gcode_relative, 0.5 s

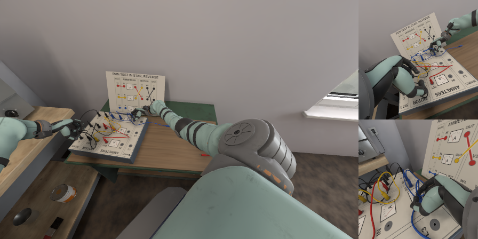R 636 -236 106, 9 86 -50, 98 -16 -10, 0, tips 16 31 89, 17 43 88, 5 37 55. L 583 4 239, -26 -27 -93, -72 69 0, 11, tips 14 -22 90, 14 -57 92, 6 -36 62. Base. Head -46 46. Camera 84 -58 699, 43 -50 -75, -72 -69 5

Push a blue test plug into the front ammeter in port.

T1 G91 G1 X3.5 Y-1.3 Z5.1 A-0.1 B-0.3 C-0.1 S0.6
T1 M100 (thumb) 0.1 -1.7 1.1
T1 M100 (index) -0.4 1.3 1.1
T1 M100 (middle) 0.0 1.0 -1.6
T2 G91 G1 X0.4 Y-0.1 Z-0.3 A0.0 B0.0 C0.0 S11.3
